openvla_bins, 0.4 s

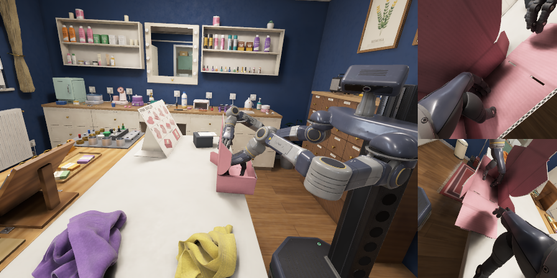R 117 67 1153, -4 95 31, -30 28 -91, 96, tips 15 -36 108, 21 129 107, 4 130 109, -13 130 105, -30 122 87. L 114 169 883, -5 95 32, 97 12 -21, 36, tips 15 -21 124, 21 -71 125, 4 -73 125, -12 -73 122, -27 -75 109. Base. Camera 1251, 5 -95 -32

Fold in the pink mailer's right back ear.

88 125 134 142 135 126 255 128 128 127 128 128 128 128 128 128 128 128 128 128 129 126 128 128 128 128 128 128 104 128 128 128 128 127 128 128 128 128 128 128 128 128 128 128 128 128 128
